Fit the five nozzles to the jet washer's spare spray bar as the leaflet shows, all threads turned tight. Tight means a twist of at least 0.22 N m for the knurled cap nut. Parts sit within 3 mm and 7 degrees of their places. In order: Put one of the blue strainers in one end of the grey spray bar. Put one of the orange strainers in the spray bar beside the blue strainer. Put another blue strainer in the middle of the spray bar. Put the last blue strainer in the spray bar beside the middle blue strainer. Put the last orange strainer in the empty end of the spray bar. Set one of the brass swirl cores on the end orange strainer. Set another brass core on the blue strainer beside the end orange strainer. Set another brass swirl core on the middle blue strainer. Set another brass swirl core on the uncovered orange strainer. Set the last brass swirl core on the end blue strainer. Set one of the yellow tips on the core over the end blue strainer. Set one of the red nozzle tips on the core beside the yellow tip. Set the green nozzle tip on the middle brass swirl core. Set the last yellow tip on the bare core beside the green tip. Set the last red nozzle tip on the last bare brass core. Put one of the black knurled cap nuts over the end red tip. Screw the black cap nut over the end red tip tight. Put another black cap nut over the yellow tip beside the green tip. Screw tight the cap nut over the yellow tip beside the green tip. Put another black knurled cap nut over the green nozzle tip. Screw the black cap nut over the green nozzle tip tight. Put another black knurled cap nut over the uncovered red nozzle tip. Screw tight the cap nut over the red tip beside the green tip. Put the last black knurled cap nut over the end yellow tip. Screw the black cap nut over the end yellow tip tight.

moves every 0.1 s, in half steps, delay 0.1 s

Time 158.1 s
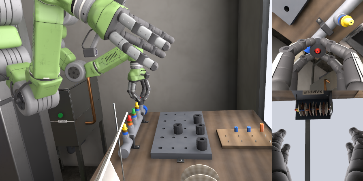C515 R511508357580557483521500598126t518426647i518574647m482574647r482426647e427534399 L497579509500600500414500450008t519512646i518488646m482488646r482513646e425539519

L498502501500508500500
L497502503500546500500
L497502503500588500500
L497502503500610500500t499493497i500511496m500511496r500488495
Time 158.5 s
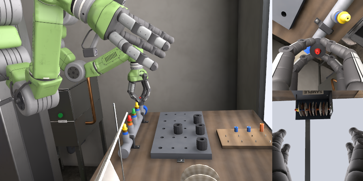C515 R511508357580557483521500598126t518426647i518574647m482574647r482426647e427534399 L497579509500600500402500479008t519512646i518488646m482488646r482513646e424538519

L497502503500614500500
L497502503500616500500
L499502503500616500500
Re502500499 L499502503500614500500e494476500
